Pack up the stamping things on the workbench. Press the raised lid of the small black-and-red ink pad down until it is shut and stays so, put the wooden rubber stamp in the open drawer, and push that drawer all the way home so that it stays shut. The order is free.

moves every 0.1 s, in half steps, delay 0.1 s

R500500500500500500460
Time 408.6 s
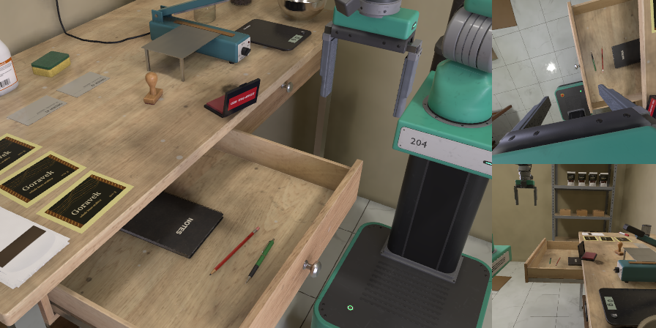C537 R545605429500600500414500550110e610536496

R494506514500502500460
R483516538500502500460
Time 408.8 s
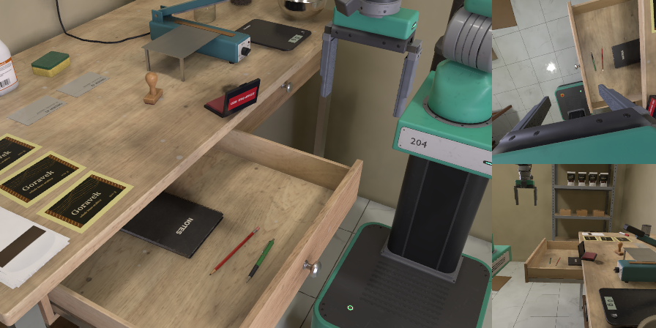C537 R545605429500600500414500550110e610536496

R471526568500504500500
R460534589500506500460
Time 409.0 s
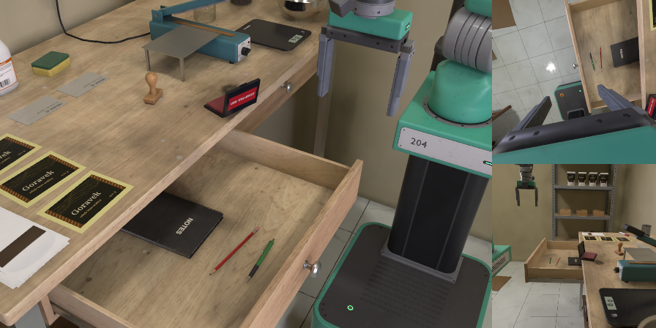C537 R543607434500600500414500551102e610536497

R457540600500508500460
R454542603500508500460
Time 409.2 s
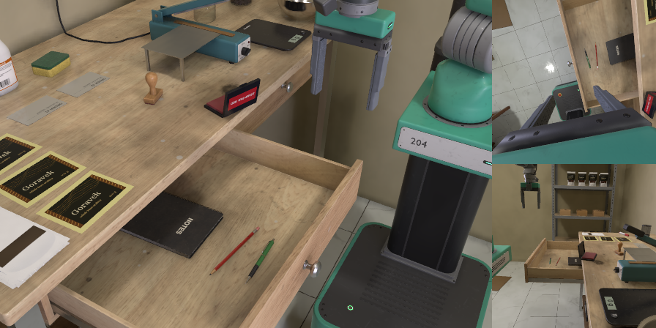C537 R539611443500600500415500553084e612536499

R454542603501508501460
R455542604501506501460
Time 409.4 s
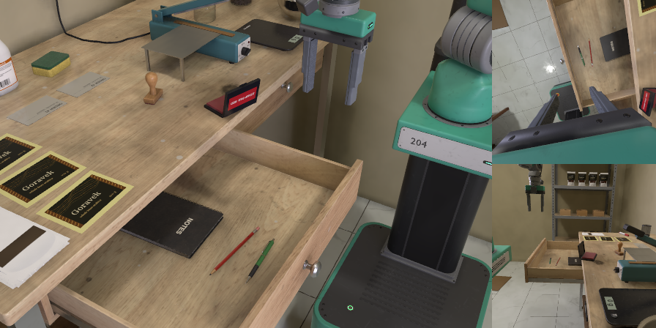C537 R534615453501600499417501555066e613536502

R455542604501506501460
R454542606501508501460
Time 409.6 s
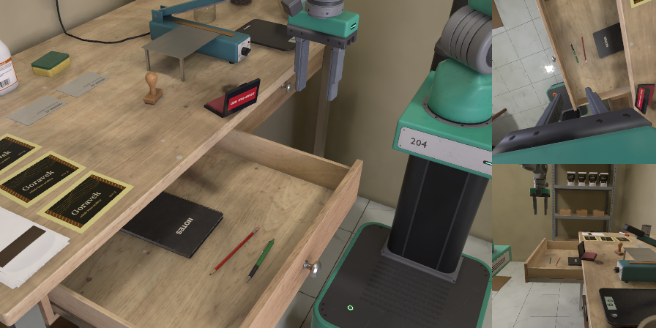C537 R530619463500600499418501557048e613536503

R452544604503508500460
R452544604503508500465
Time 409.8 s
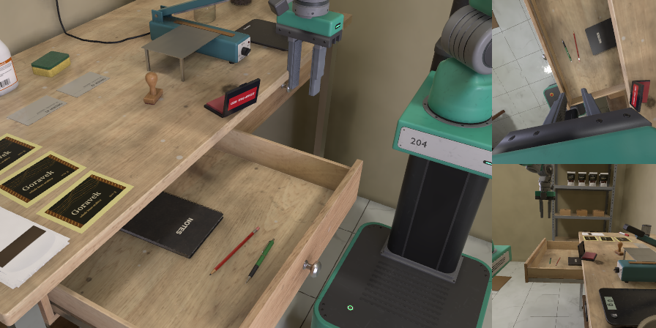C537 R526623474500600499420501559030e612536504

R452542604501506501500
R454542606501508501500
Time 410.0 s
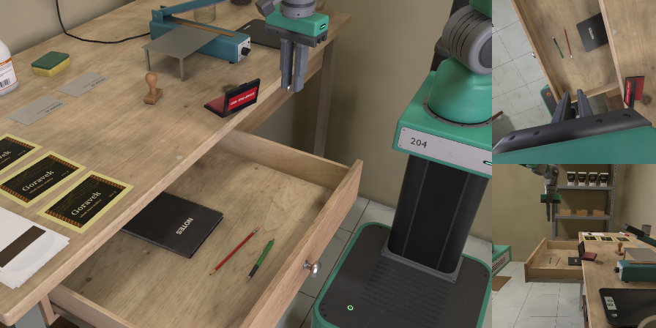C537 R521627484501600499421501561012e609537504

R454542606501508501500
R452542604501508501500
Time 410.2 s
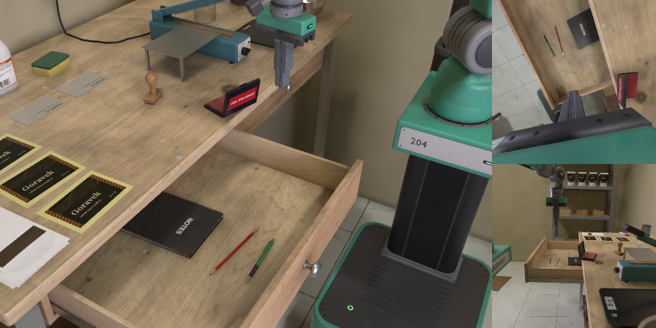C537 R517631494501600499423501563000e606537505

R454542603501506501500
R454542603503506500500
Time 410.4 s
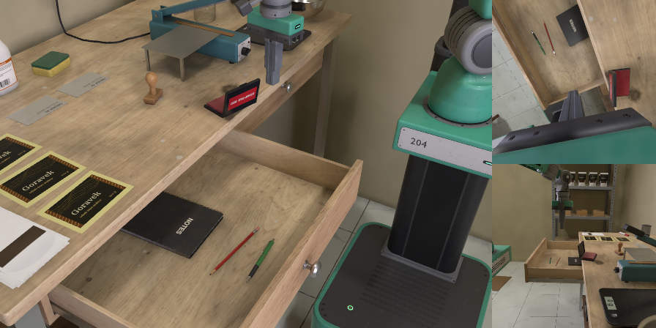C537 R512635504501600499424501565000e602539506

R460538589503506500500
R468528568
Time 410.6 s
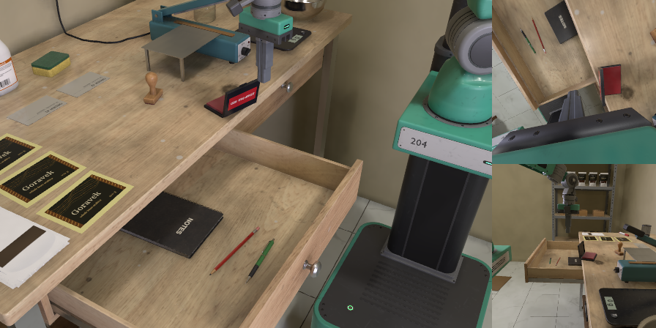C537 R507640516501600499426501567000e594541509

R480516543503504503500
hold
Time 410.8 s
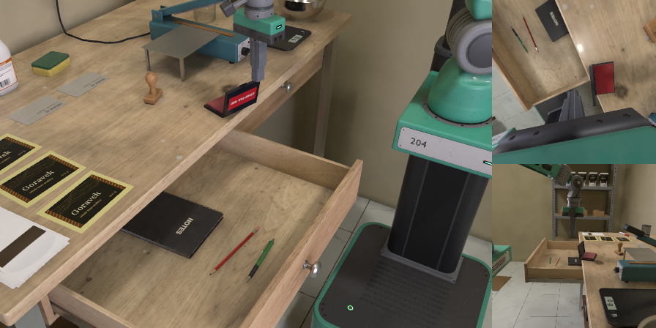C537 R505642520501600499426501568000e592542510

hold
hold
